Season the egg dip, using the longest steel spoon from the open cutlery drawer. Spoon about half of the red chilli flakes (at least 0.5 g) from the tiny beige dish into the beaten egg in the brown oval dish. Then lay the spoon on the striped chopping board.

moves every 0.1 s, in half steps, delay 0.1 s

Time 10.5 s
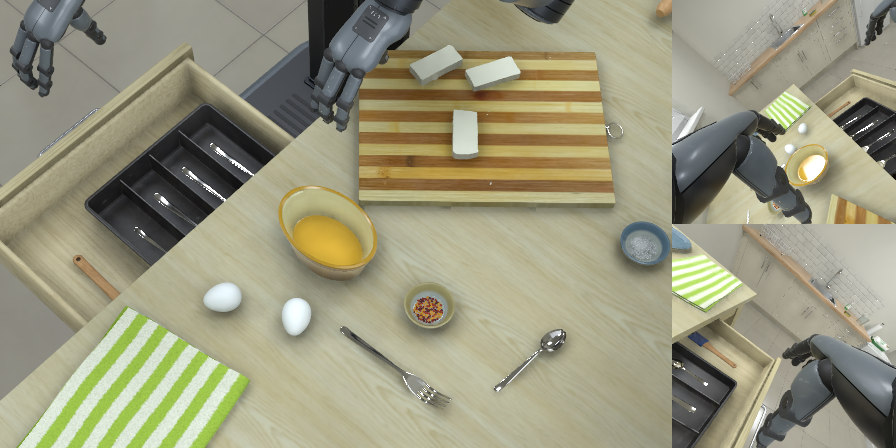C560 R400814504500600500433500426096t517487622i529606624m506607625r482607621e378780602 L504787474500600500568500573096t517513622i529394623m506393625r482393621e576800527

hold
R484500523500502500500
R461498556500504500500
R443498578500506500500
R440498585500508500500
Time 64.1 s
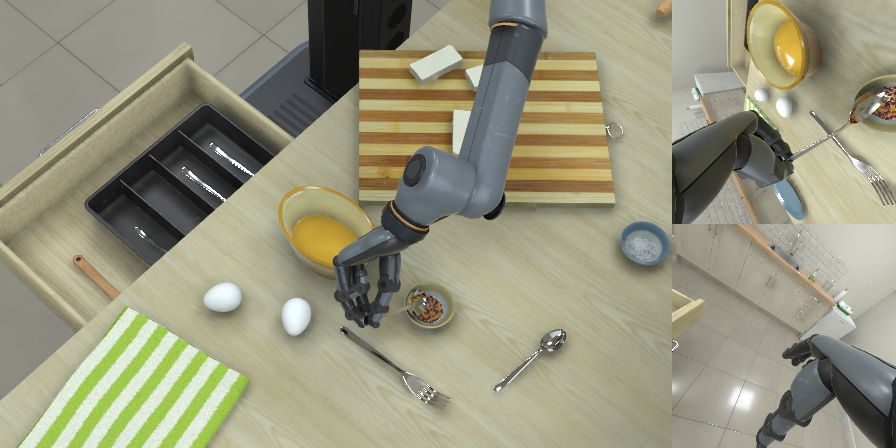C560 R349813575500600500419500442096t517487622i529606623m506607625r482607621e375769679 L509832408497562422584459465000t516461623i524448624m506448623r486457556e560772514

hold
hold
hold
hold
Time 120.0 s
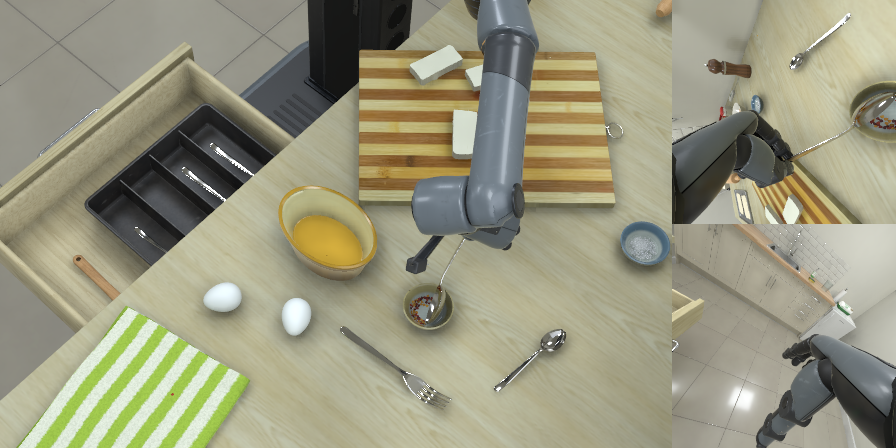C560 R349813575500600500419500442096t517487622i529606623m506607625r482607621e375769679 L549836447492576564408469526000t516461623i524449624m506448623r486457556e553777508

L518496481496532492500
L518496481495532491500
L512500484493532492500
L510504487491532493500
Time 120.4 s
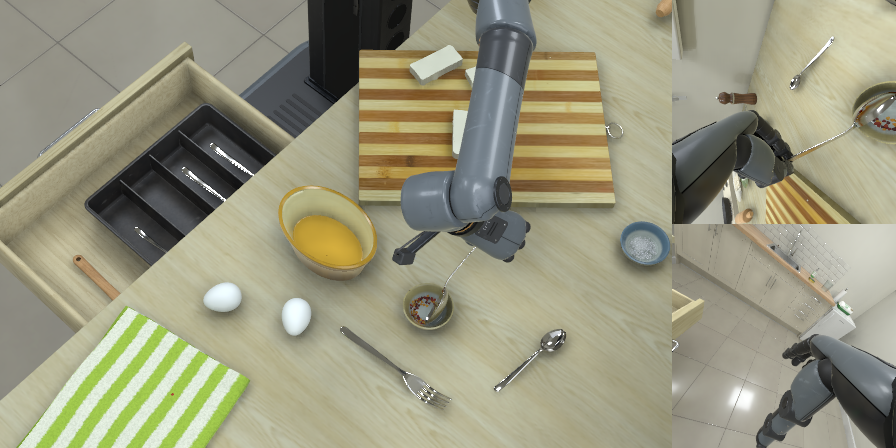C560 R349813575500600500419500442096t517487622i529606623m506607625r482607621e375769679 L554836443513578561416476548000t516461623i524449624m506448623r486457556e555775509

L510506487489532494500
L507506491490530497500
L508512503486522502500
L505516517485512509500
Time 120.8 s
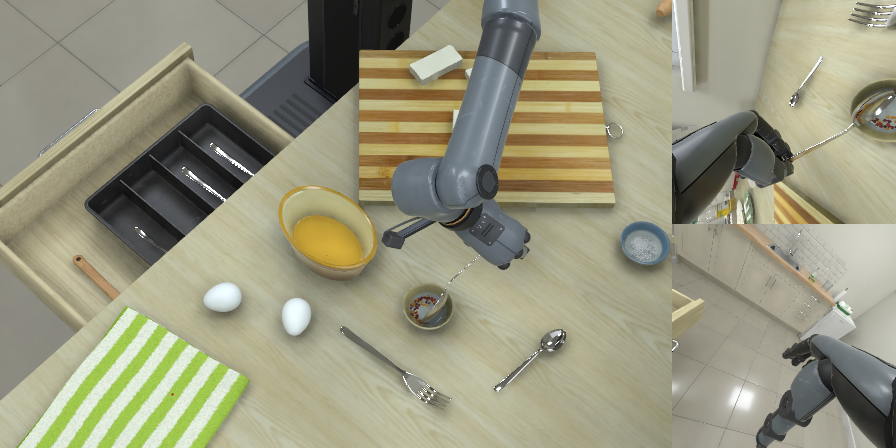C560 R349813575500600500419500442096t517487622i529606623m506607625r482607621e375769679 L556837440528582550428483568000t516461623i524449624m506447623r486457556e560771514

L501514524493498515500
L500512523502488520500
L497510513511482519500
L497506508516478518500
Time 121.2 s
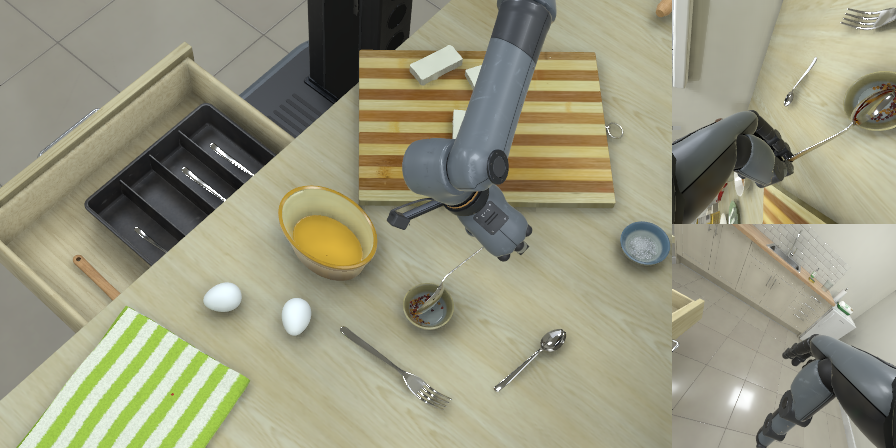C560 R349813576500600500419500442096t517487622i529606623m506607625r482607621e375769679 L556841445517586548428477566000t516461623i524449624m506447623r486457556e564770517

L494504508518476517500
L490500513516474515500
L483498518513470510500
L478498518509468507500
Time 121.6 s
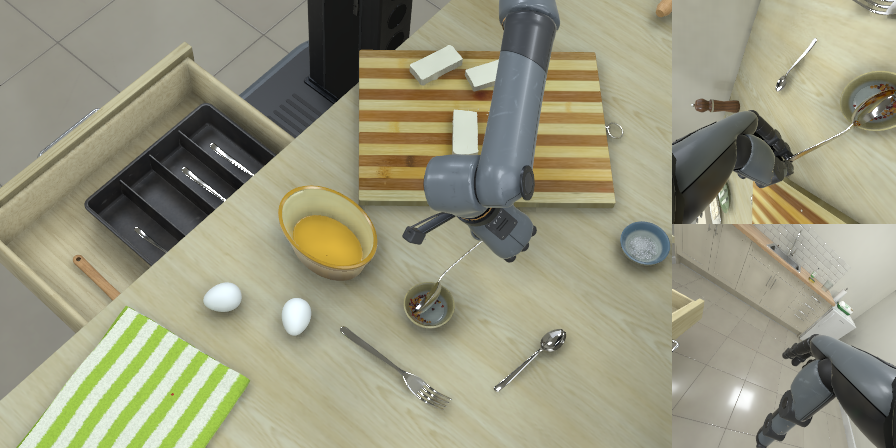C560 R349813575500600500419500442096t517487622i529606623m506607625r482607621e375769679 L554841447497580560421462548000t516461623i524449624m506447623r486457556e561773514

L475498518506468505500
L475496518506468505500
L475496516508468506500
L474496513506470505500
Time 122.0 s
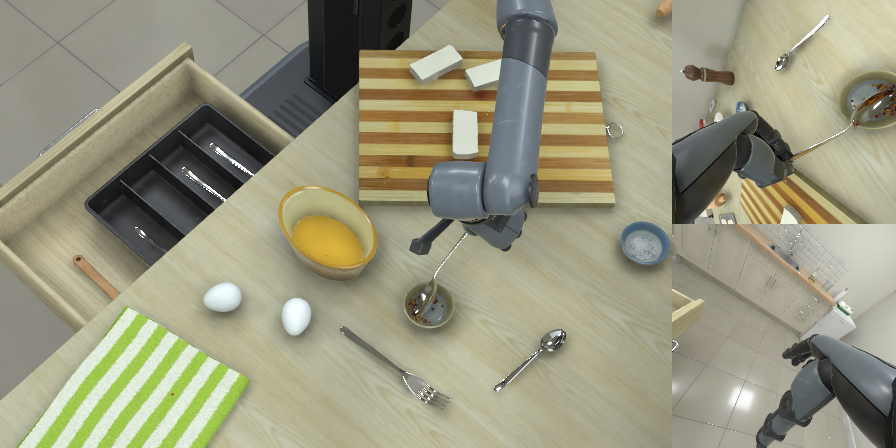C560 R349813575500600500419500442096t517487622i529606623m506607625r482607621e375769679 L547840451479576561414456525000t516461623i524449624m506448623r486457556e559774512

L484498508503482502500
L495498503502494501500
hold
L500500500
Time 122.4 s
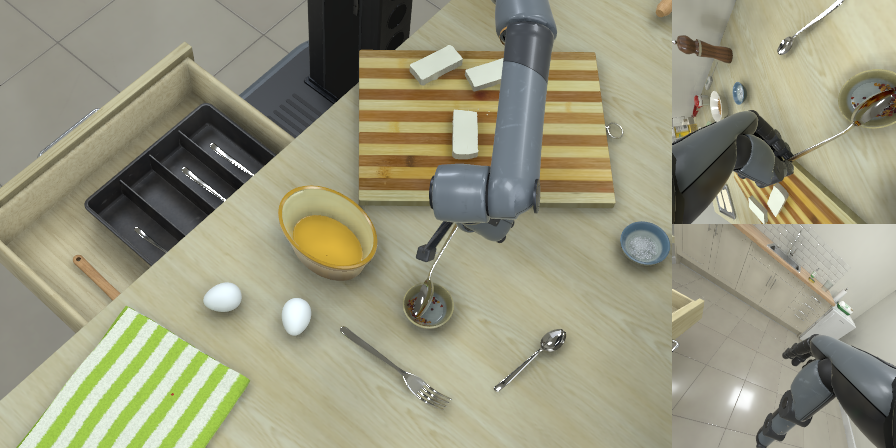C560 R349813575500600500419500442096t517487622i529606623m506607625r482607621e375769679 L544840453471575560412454514000t516461623i524449624m506448623r486457556e559775512

hold
hold
hold
hold
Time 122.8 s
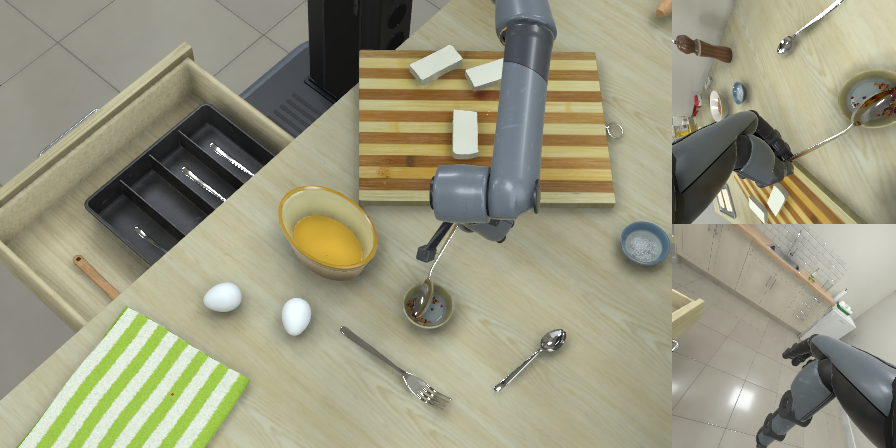C560 R349813575500600500419500442096t517487622i529606623m506607625r482607621e375769679 L544840453471574560412454514000t516461623i524449624m506447623r486457556e559775512

hold
Li499514493m500508496
hold
hold
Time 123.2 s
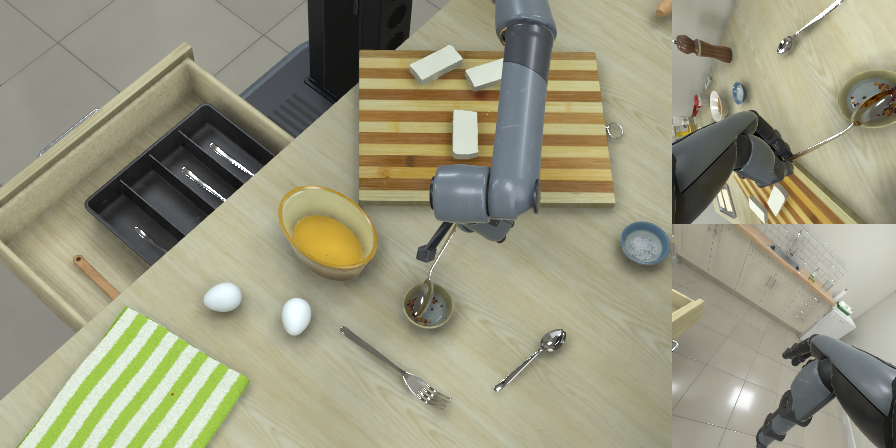C560 R349813575500600500419500442096t517487622i529606623m506607625r482607621e375769679 L544840453471574560412454514000t516461623i524449624m506448623r486457556e559775512

hold
hold
hold
hold
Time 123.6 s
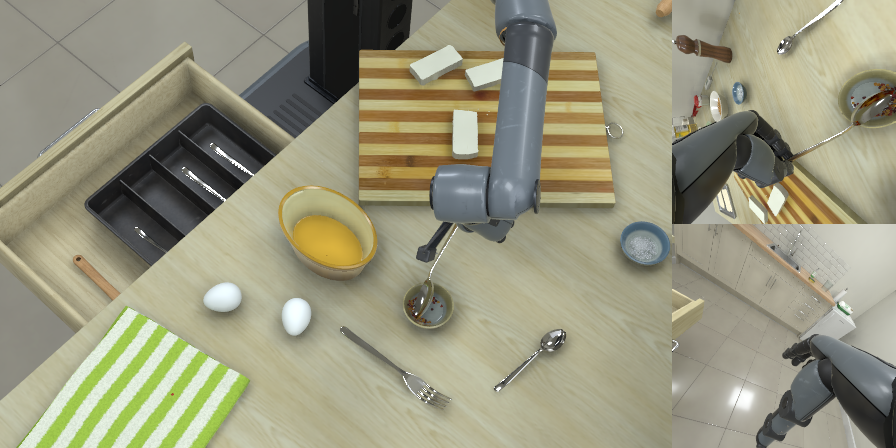C560 R349813575500600500419500442096t517487622i529606623m506607625r482607621e375769679 L544840453471574560412454514000t516461623i524449624m506448623r486457556e559775512

hold
hold
hold
hold
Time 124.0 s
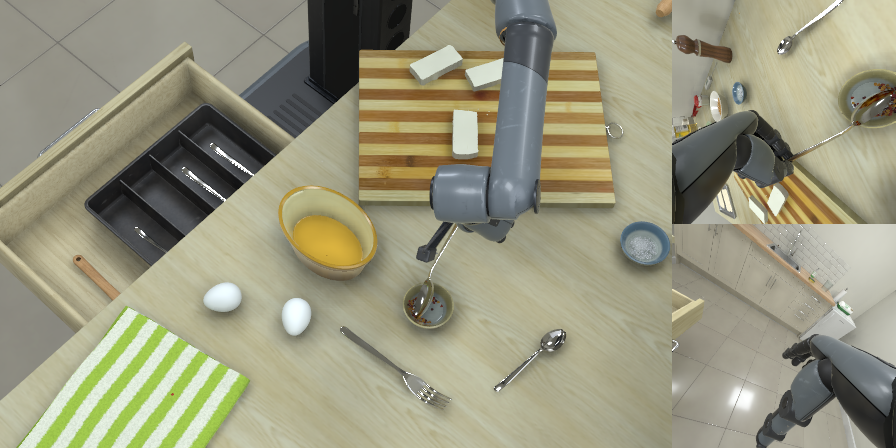C560 R349813575500600500419500442096t517487622i529606623m506607625r482607621e375769679 L544840453471574560412454514000t516461623i524449624m506448623r486457556e559775512

hold
hold
L490500503506486499500
L481502505511474499500
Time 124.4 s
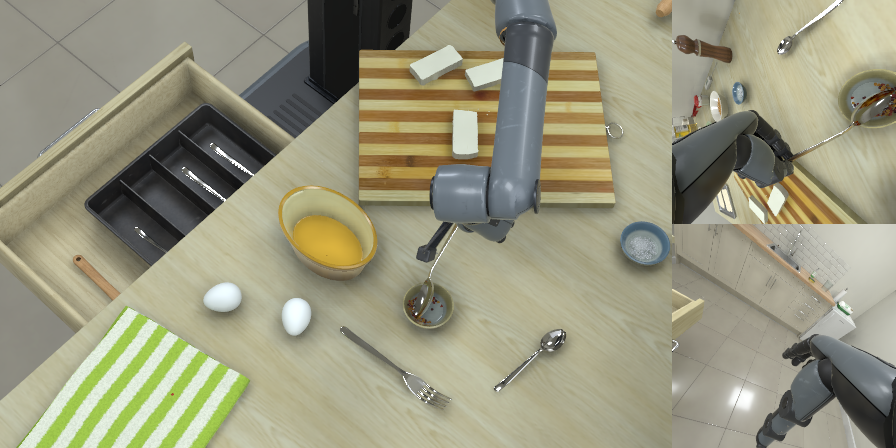C560 R349813575500600500419500442096t517487622i529606623m506607625r482607621e375769679 L544840453470574560412454513000t516461623i524449624m506448623r486457556e558775511

L474500507510470500500
L468496508506468502500
L464492507506466502500
L464492507506466502500
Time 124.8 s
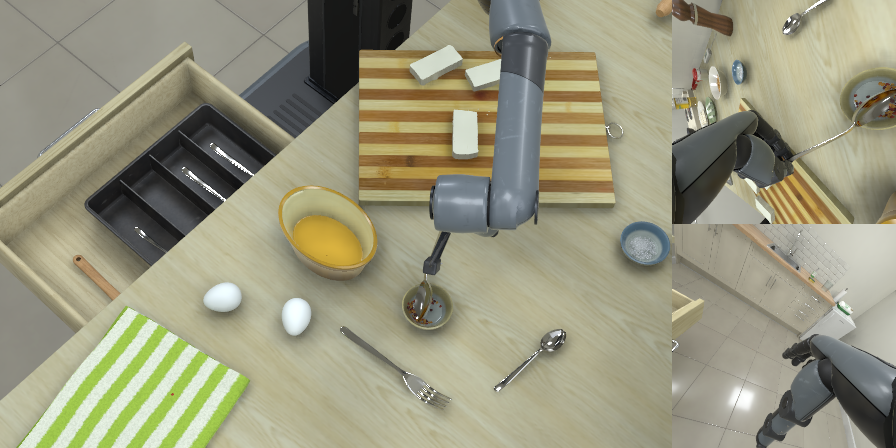C560 R349813575500600500419500442096t517487622i529606623m506607625r482607621e375769679 L537839454456570556412454488000t516461623i524449624m506447623r486457556e556778510

L471494505505468507500
L479496501504472514500
L489498501504474521500
L495500503503476525500
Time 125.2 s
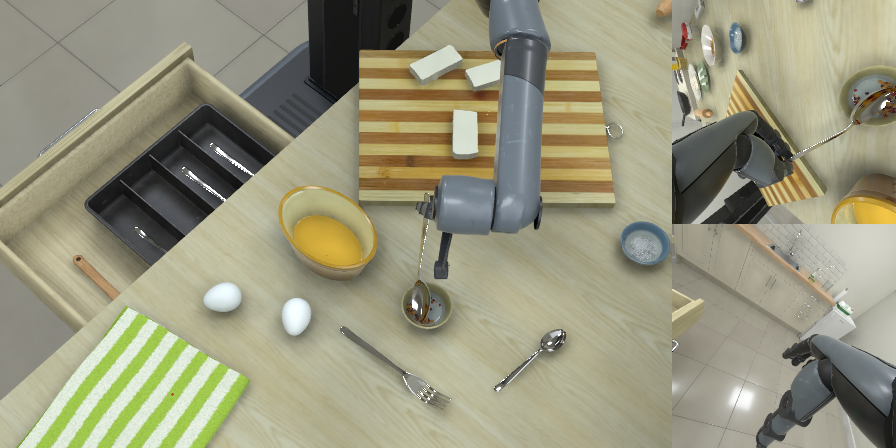C560 R349813575500600500419500442096t517487622i529606623m506607625r482607621e375769679 L531838454439564547421449467000t516461623i524449624m506448623r486457556e558779510

L498502503503478525500
L498502503502478527500t505478491i499514494
L498502503500478526500
L498504503500478526500
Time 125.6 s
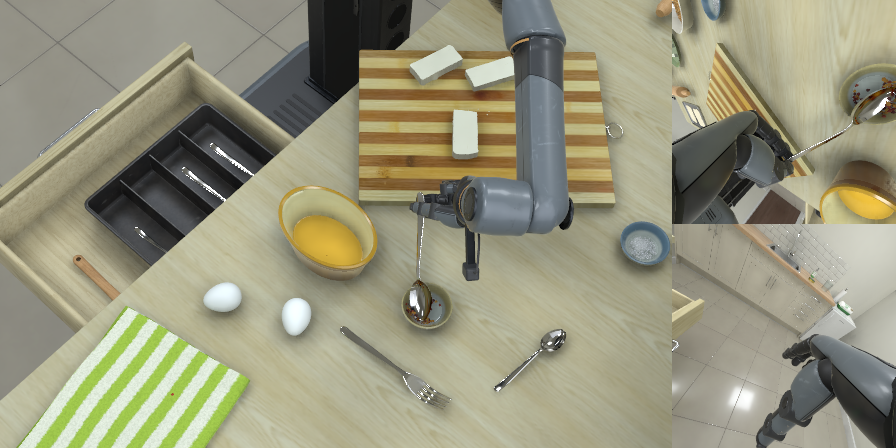C560 R349813575500600500419500442096t517487622i529606623m506607625r482607621e375769679 L529838455421550535439436453000t516461623i524448624m506447623r486457556e562779514

L499506504499480527500
L501508506495482529500
L502510507495482529500
L502510507495482529500
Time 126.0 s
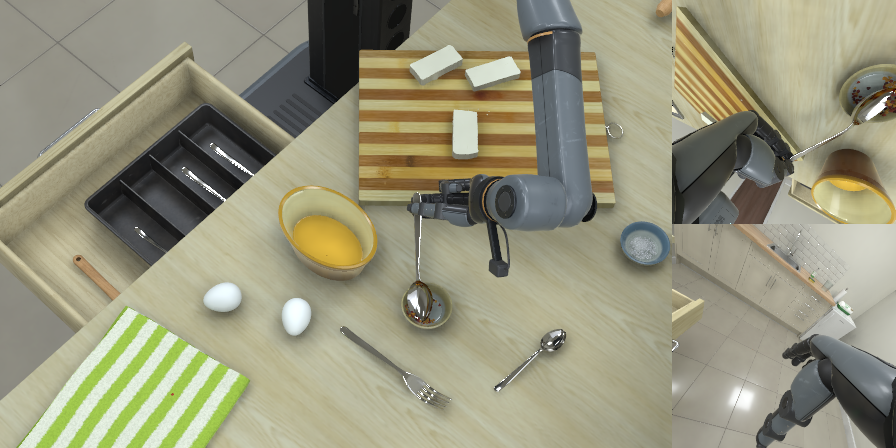C560 R349813575500600500419500442096t517487622i529606623m506607625r482607621e375769679 L529839455408532521461425447000t516461623i524449624m506447624r486457556e567777518

L499512507495482529500
L499512507495482529500
L499510507495484529500
L499510507495484529500
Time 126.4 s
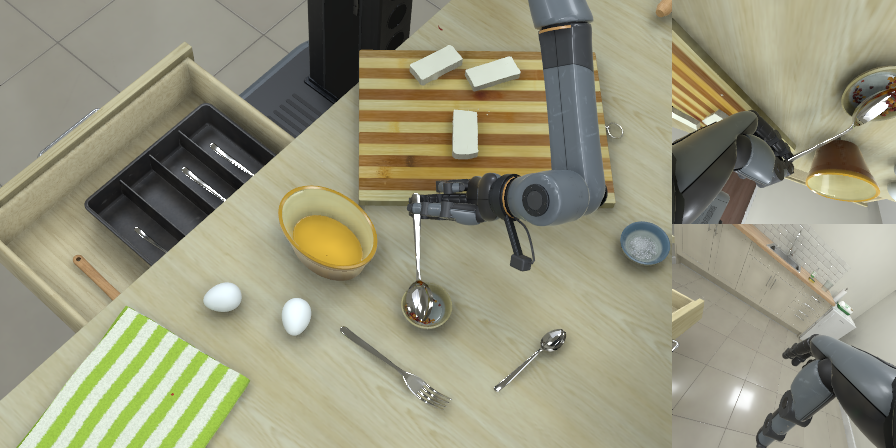C560 R349813575500600500419500442096t517487622i529606623m506607625r482607621e375769679 L528840456401512507486417446000t516461623i524449624m506447624r486457556e570774521

L499512507495482529500
L501510506492484527500
L499502507487492513500
L497496510483500499500
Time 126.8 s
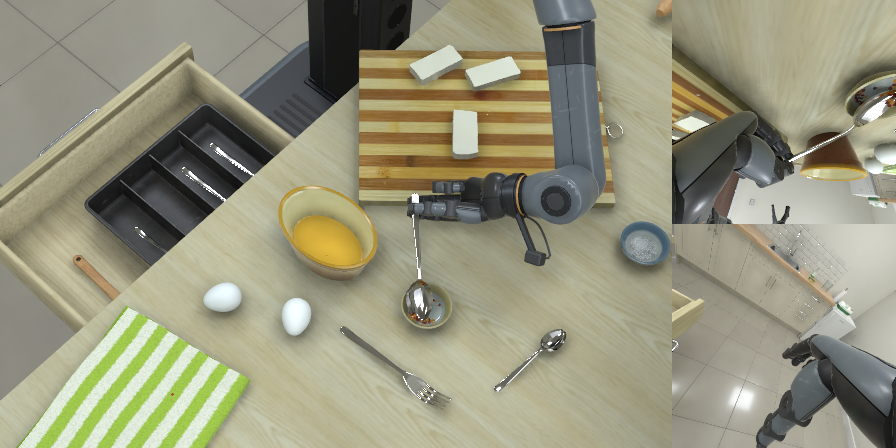C560 R349813575500600500419500442096t517487622i529606623m506607625r482607621e375769679 L528842457400492496509414450000t516461623i524449624m506447624r486457556e571772523

L498498512477504487500
L501506511475508480500
L503510510475508480500
L504514508477508481500
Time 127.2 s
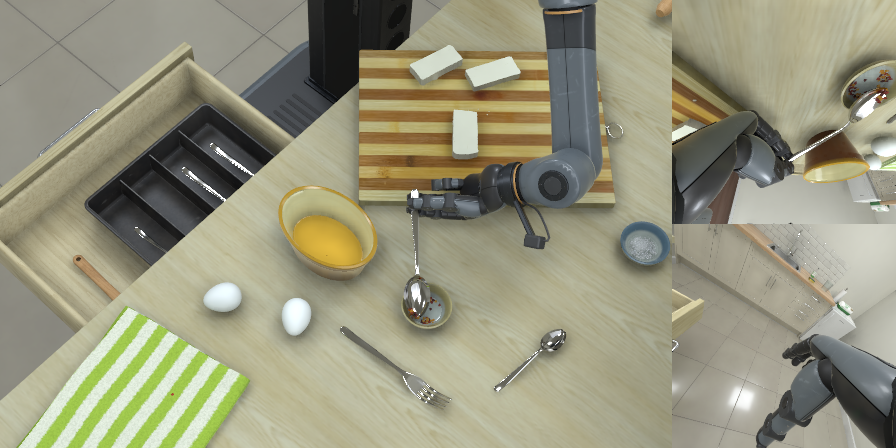C560 R349813576500600500419500442096t517487622i529606623m506607625r482607621e375769679 L528843459400501500499406466000t517461623i524448624m506448623r486457556e571765526

L503510505484506488500
hold
hold
hold
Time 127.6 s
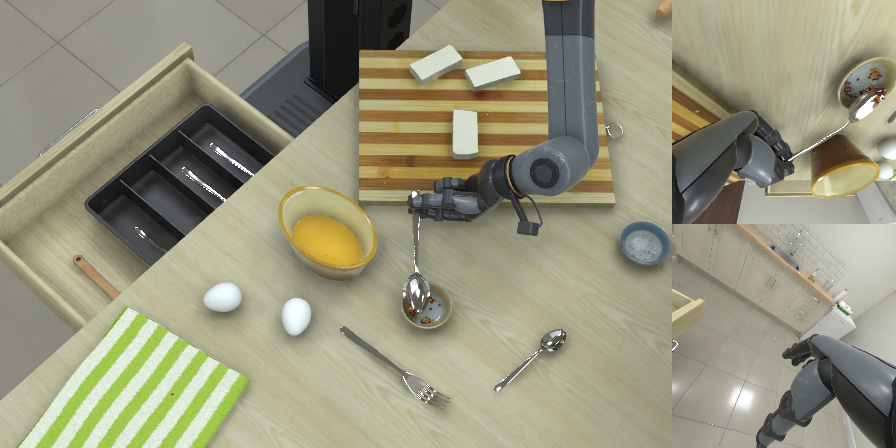C560 R349813575500600500419500442096t517487622i529606623m506607625r482607621e375769679 L528845460400509503491404475000t517461623i524448624m506448623r486457556e570763527

Lt503478491
hold
hold
hold
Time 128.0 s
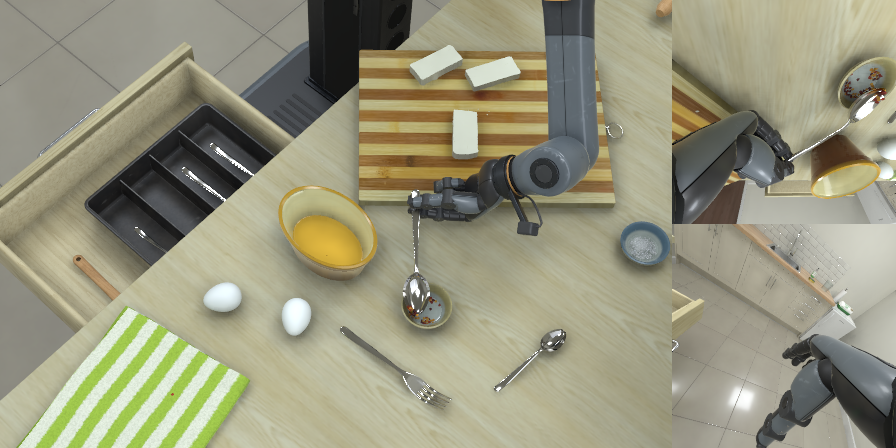C560 R349813575500600500419500442096t517487622i529606623m506607625r482607621e375769679 L528845460400509503491404475000t517461623i524448624m506448623r486457556e570763527

hold
hold
hold
hold
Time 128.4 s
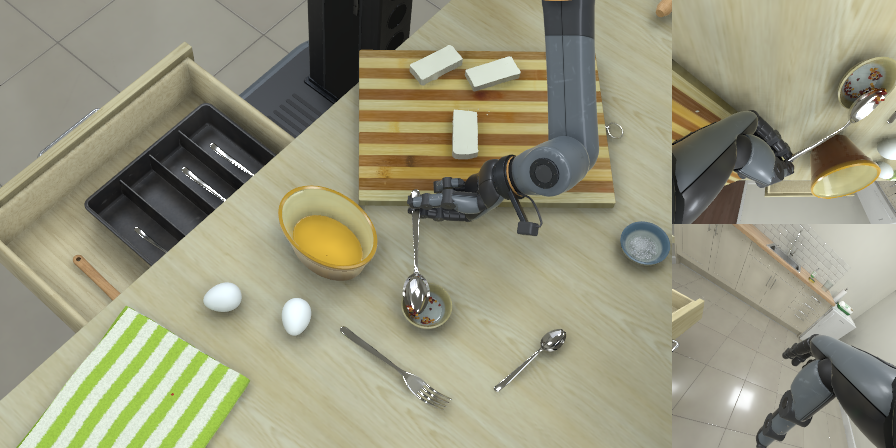C560 R349813575500600500419500442096t517487622i529606623m506607625r482607621e375769679 L528845460400509503491404475000t517461623i524448624m506448623r486457556e570763527

hold
hold
hold
hold
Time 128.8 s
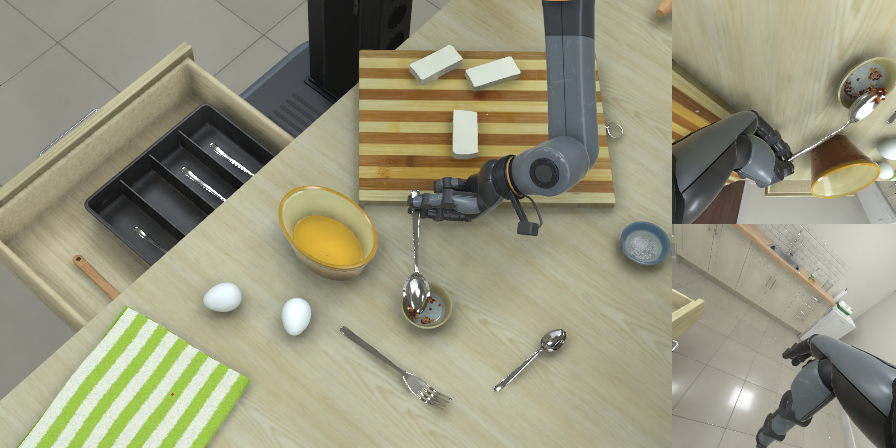C560 R349813575500600500419500442096t517487622i529606623m506607625r482607621e375769679 L528845460400509503491404475000t517461623i524448624m506448623r486457556e570763527

hold
L497494500492496507500
L493490502484494513500e505486517
L491484505476492517500
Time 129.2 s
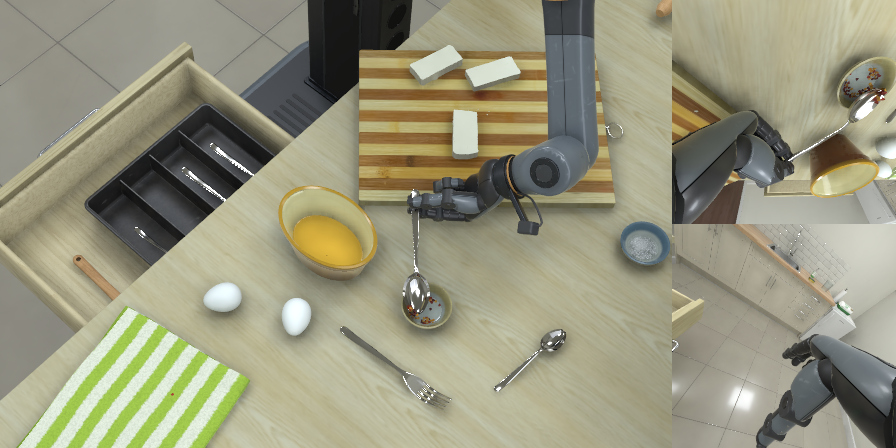C560 R349813575500600500419500442096t517487622i529606623m506607625r482607621e375769679 L528844460400505501495403478000t517461623i524448624m506448623r486457556e571762528

L485480509473488522500
L472474516474484520500
L455468521476482514500
L441466529483480505500
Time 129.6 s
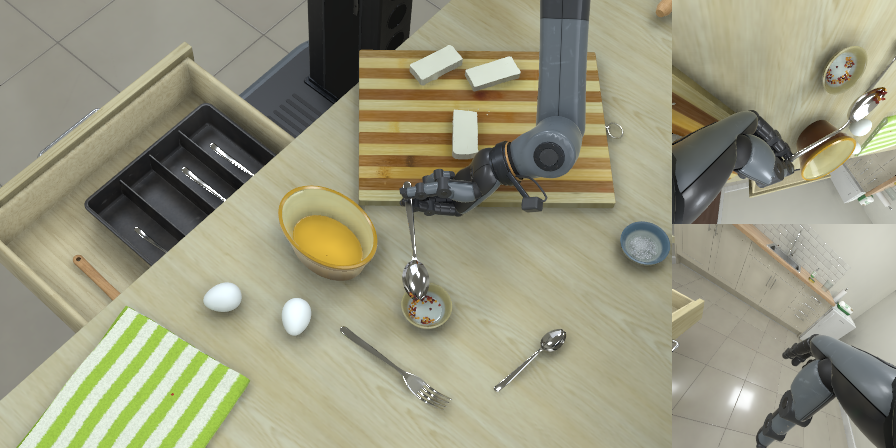C560 R349813575500600500419500442096t517487622i529606623m506607625r482607621e375770679 L523839462401490491510401497000t517461623i524448624m506448623r486457556e571755534

L431466535492480497500
L427468537499480492500
L423472536502478491500
L421482535506476492500
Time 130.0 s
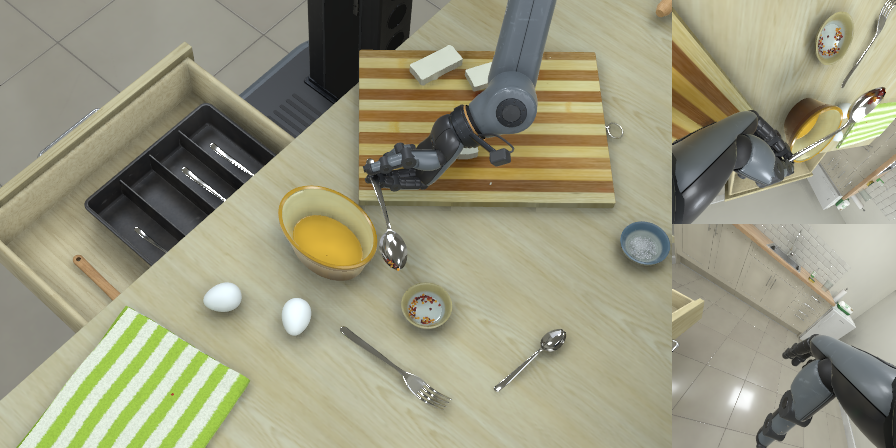C560 R349813576500600500419500442096t517487622i529606623m506607625r482607621e375770679 L508832469403493476507400504000t517461623i524448624m506448623r486457556e571745545

L422490530512476492500
L440496524511480493500
L458498518509486495500
L469500513508490496500e527528511
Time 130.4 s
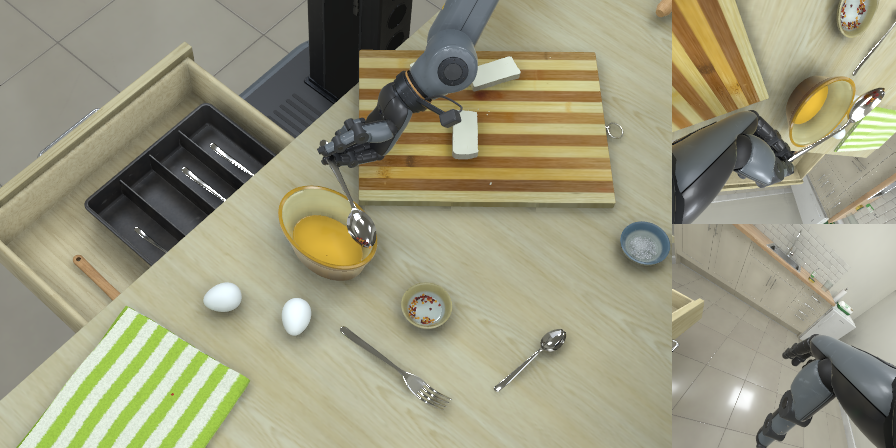C560 R349813576500600500419500442096t517487622i529606623m506607625r482607621e375770679 L493830475408500461501400497000t517461623i524448624m506448623r486457556e572744551

L470500512507490495500e544554512
L464500513505488497500e536552503
L453500517508486496500e514532486
L440496521512482494500e491506467
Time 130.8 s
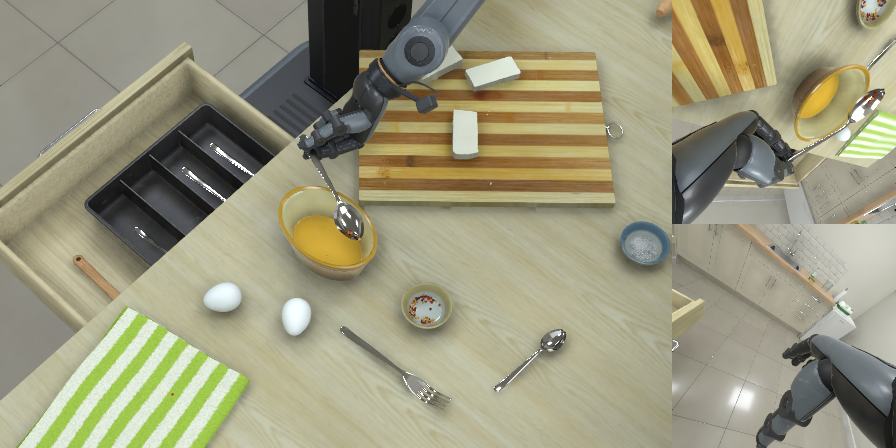C560 R350812575500600500419500442096t517487622i529606623m506607625r482607621e375769679 L486830478412505453498400492000t517461623i524448624m506448623r486457556e579753551

L441490517515482494500e467474461
L455484508524486499500e452450467
L466480501530490504500
L482474491537494504500
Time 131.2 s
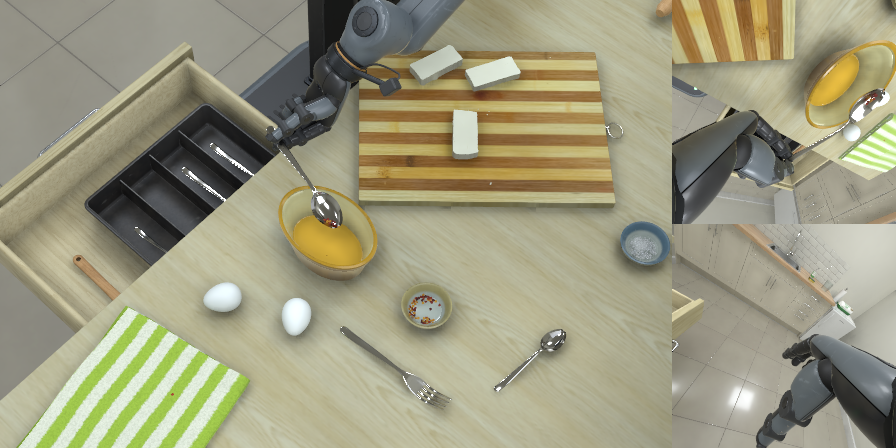C560 R349813575500600500419500442096t517487622i529606623m506607625r482607621e375769679 L475828480418515444497403477000t517461623i524448624m506448623r486457556e571745544

L495464481542498508500e471472498
L502460476545502511500e483490492
L503460474545502511500e485498483
L502460471547500512500
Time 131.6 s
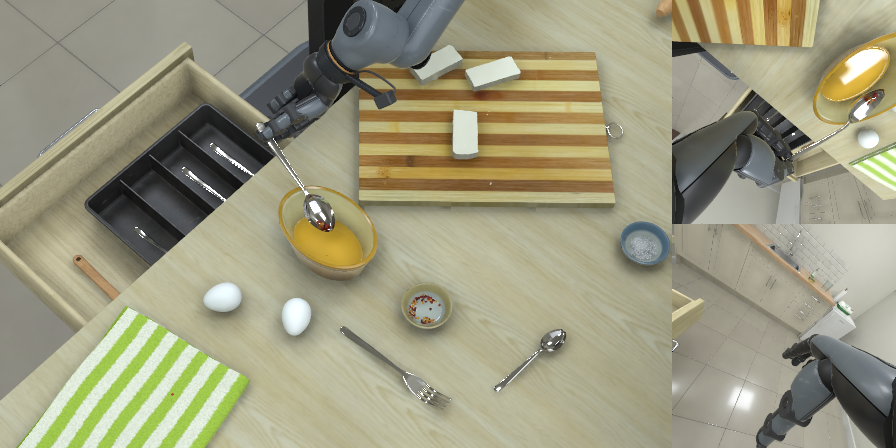C560 R349813576500600500419500442096t517487622i529606623m506607625r482607621e375769679 L474821477418528450503415447000t517461623i524448624m506448623r486457556e565741542

L502460471547500512500
L504464470545502511500
L506470464545502511500t502479491i499515493m500507497
L506478454545500511500
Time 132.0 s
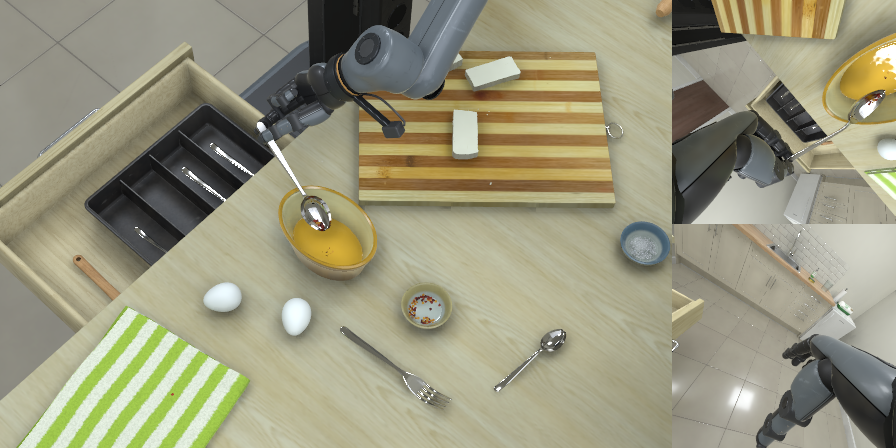C560 R349813576500600500419500442096t517487622i529606623m506607625r482607621e375769679 L474813470415537462508439421000t517461623i524448624m506448623r486457556e564747533

L508484448545500511500
L513486449543500511500
L516490448538498510500e512658440
L514494450537496509500e480630445
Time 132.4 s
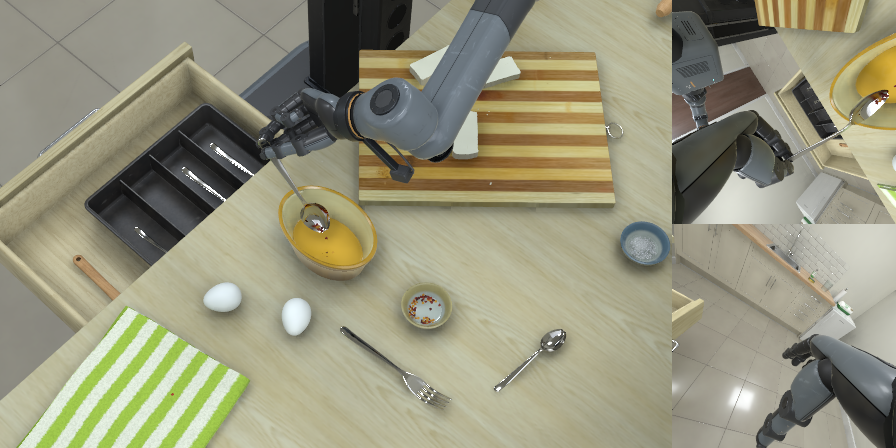C560 R349813575500600500419500442096t517487622i529606623m506607625r482607621e375769679 L477809460412541476512470405000t516461623i524448624m506448624r486457556e567775519

L506490451541500510500
L502490456539500508500
L497492475522500505500
R500500500
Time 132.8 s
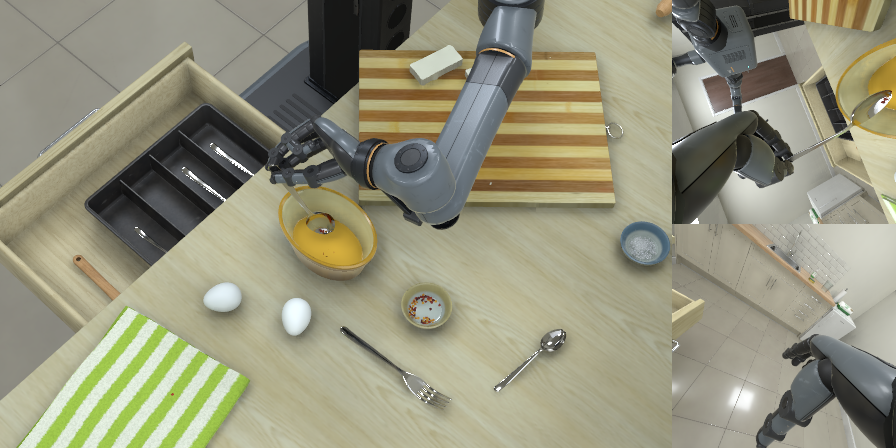C560 R349813575500600500419500442096t517487622i529606623m506607625r482607621e375769679 L479808450410541487513498401000t516461623i524448624m506448624r486457556e557791510

L499496502
hold
hold
hold
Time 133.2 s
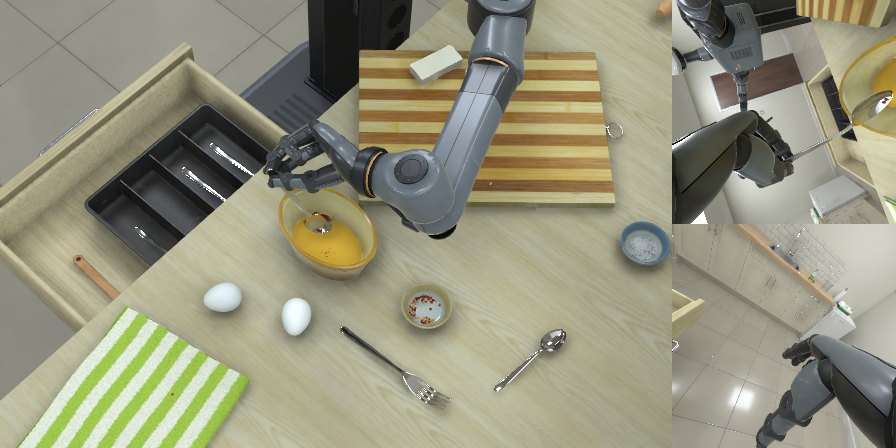C560 R350813576500600500419500442096t517487622i529606623m506607625r482607621e375769679 L478807450410541487513498401000t516461623i524448624m506448624r486457556e557791510

R500500500
hold
hold
L504480511489508494500
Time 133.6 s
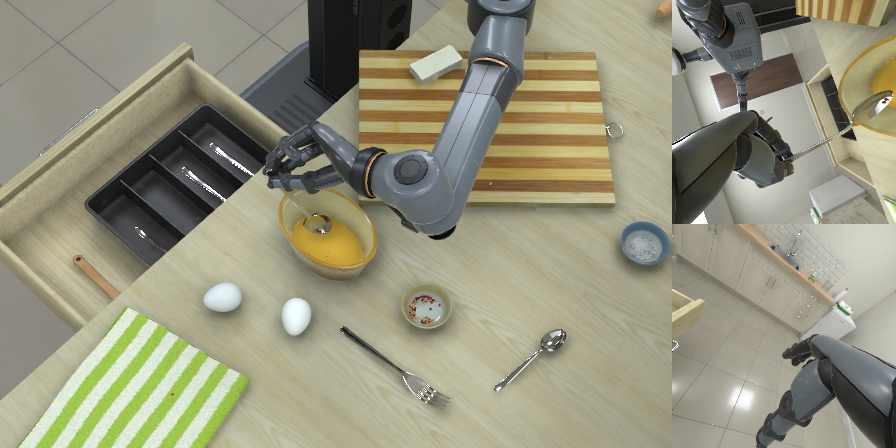C560 R349813575500600500419500442096t517487622i529606623m506607625r482607621e375769679 L478807450410541487513498401000t516461623i524448624m506448624r486457556e557791510

L509454527476518486500
R499500502 L532454531467524481500
L565482521464526481500
L587508510465526483500
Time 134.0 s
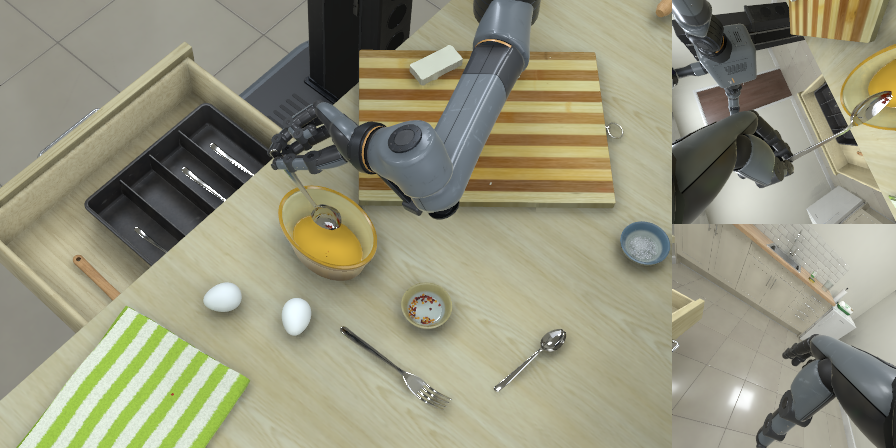C560 R349813575500600500419500442096t517487622i529606623m506607625r482607621e375769679 L483801455413548490499478402000t516461623i524448624m506448624r486457556e561781512

L596522502468526482500
L590534493471522482500
L578550483476518486500
L566562475480514489500
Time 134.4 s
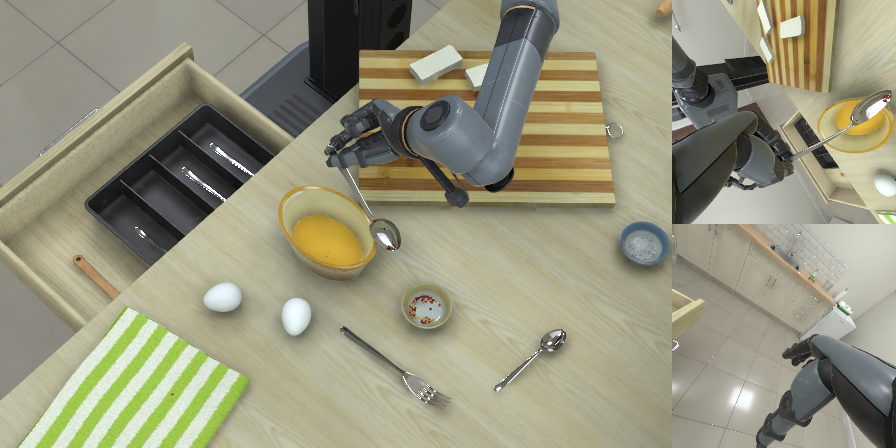C560 R350813575500600500419500442096t517487622i529606623m506607625r482607621e375769679 L503807454417556493479457412000t516461623i524448624m506448624r486457556e566774517

L555568470485512490500
L540566476491508493500
L522556485495504496500
L511538493497500498500t504479492m500508496
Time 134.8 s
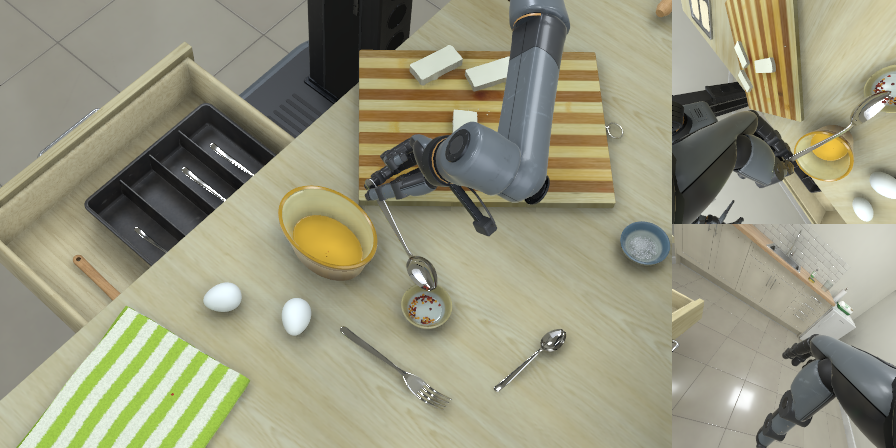C560 R349813575500600500419500442096t517487622i529606623m506607625r482607621e375769679 L514821449420559494470450419000t516461623i524448624m506448624r486457556e565779516

L503514500
hold
hold
L500500500
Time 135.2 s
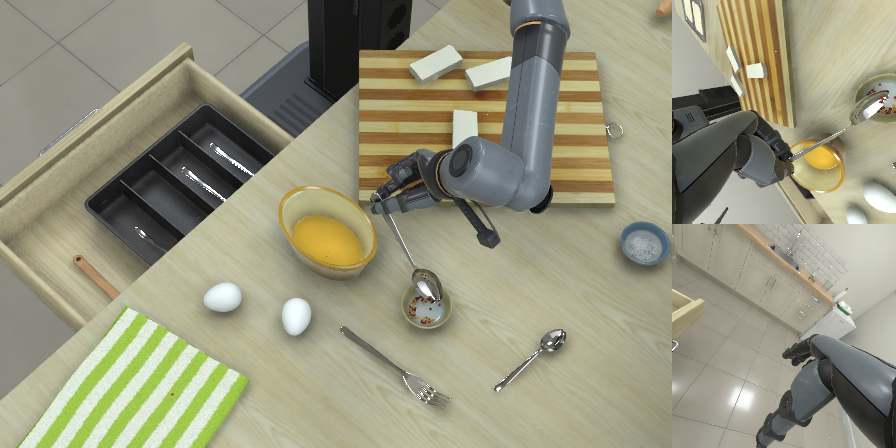C560 R349813576500600500419500442096t517487622i529606623m506607625r482607621e375769679 L514824448420560493470450419000t516461623i524448624m506448624r486457556e565779516

hold
hold
hold
L500502500
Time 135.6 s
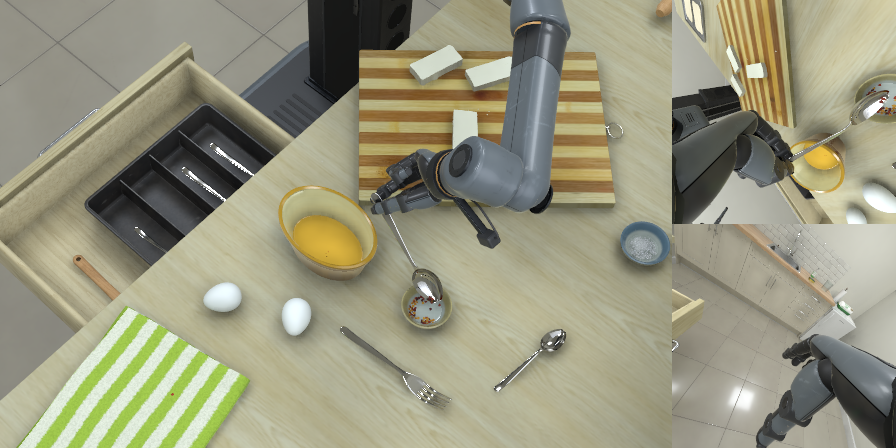C560 R349813575500600500419500442096t517487622i529606623m506607625r482607621e375769679 L514824448420560493470450419000t516461623i524448624m506448624r486457556e565779516

L503512500500504500500
L507524498502506501500
L508528496502506501500
L507530498502506501500
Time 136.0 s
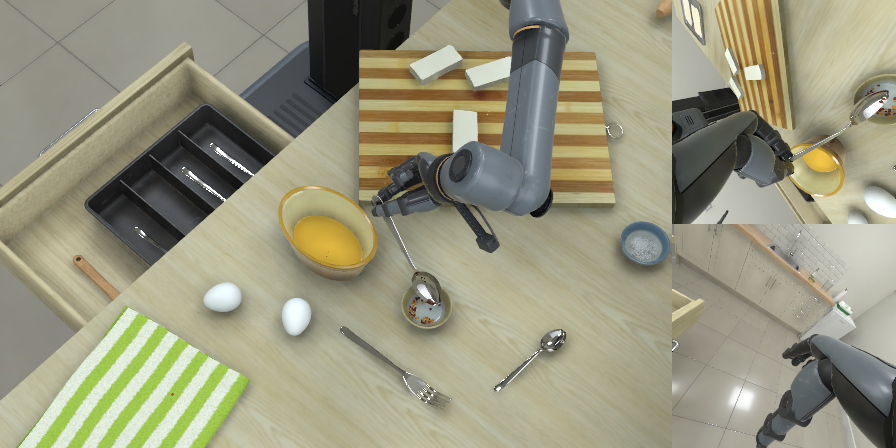C560 R349813575500600500419500442096t517487622i529606623m506607625r482607621e375769679 L515828448419559496468450420000t516461623i524448624m506448624r486457556e564782515

L506528499500504500500
L504528501498504499500
L512520507497516498500
L522512517495528496500
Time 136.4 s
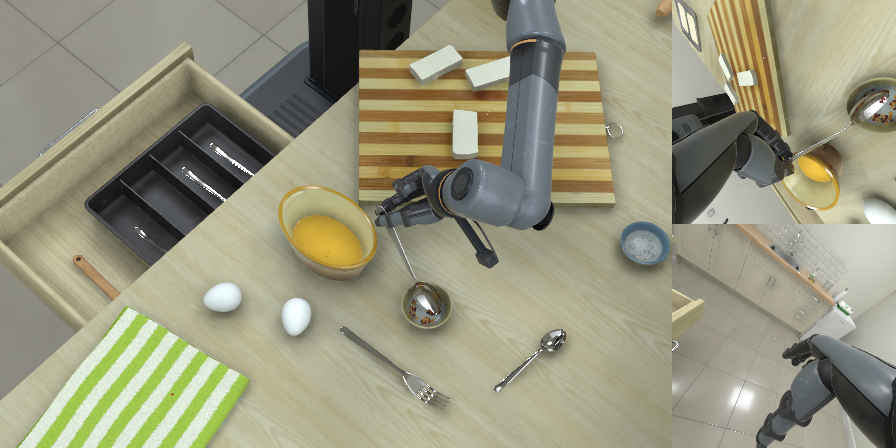C560 R349813575500600500419500442096t517487622i529606623m506607625r482607621e375769679 L517834448419559500464450421000t516461623i524449624m506448624r486457556e564785514

L526506518495534496500
L529506518494534498500
L530508514492534497500
L531508512492534497500
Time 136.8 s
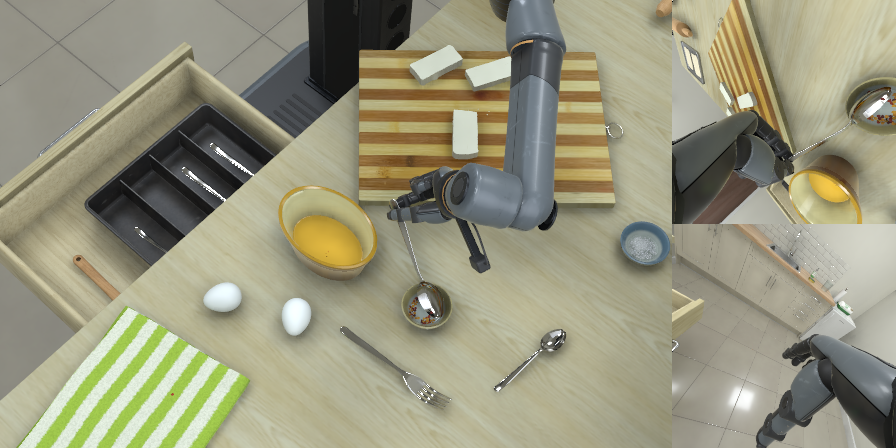C560 R349813575500600500419500442096t517487622i529606623m506607625r482607621e375769679 L523836452422561517445448435000t516461623i524449624m506448624r486457556e564784514

L532506508494536498500
L535506507494536498500
L532506505495534496500
L528504500495534493500
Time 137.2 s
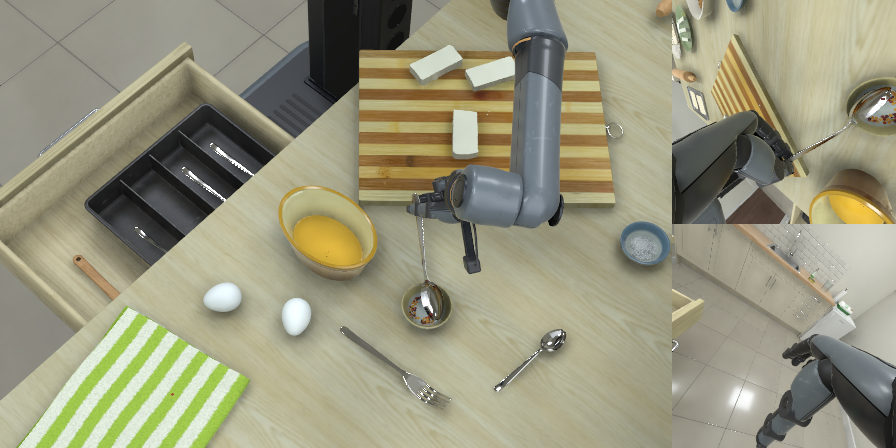C560 R349813575500600500419500442096t517487622i529606623m506607625r482607621e375769679 L531838455430563534429446455000t516461623i524449624m506448624r486457556e563783514

L525502497497534490500
L525500494499534489500e482486491
L523498493497534488500e483482489
L525496492496534489500e489490494
